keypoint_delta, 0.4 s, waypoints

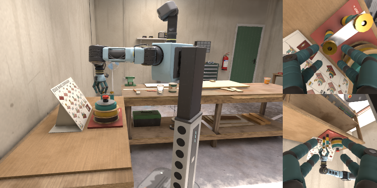R 125 155 1602, -46 74 -49, 73 0 -69, 46, tips 19 -31 131, 19 31 131, -19 30 131, -19 -31 131. L -305 320 1247, 1 100 -1, 85 -1 -52, 42, tips 19 29 131, 19 -29 131, -19 -24 130, -19 24 130. Base. Camera 1322, 0 26 97, 100 -2 0

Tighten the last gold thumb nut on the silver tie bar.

R500500500496500504503500498t500500500i500500500m500500500r500500499 L517500498500500559501500445t500499500i500500500m500497501r500503501 B500500500
